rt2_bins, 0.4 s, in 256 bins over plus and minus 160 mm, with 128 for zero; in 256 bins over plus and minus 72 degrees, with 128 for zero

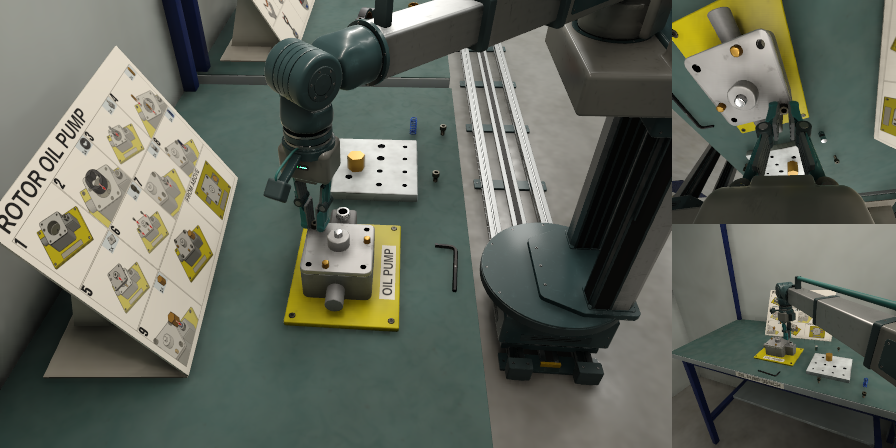R 612 600 946, 0 0 -100, 97 -26 0, 11. Base. Camera 502 1197 1477, 10 -74 -67, -99 -10 -3

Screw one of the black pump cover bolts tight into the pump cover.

0 128 128 128 128 128 134 187 128 128 128
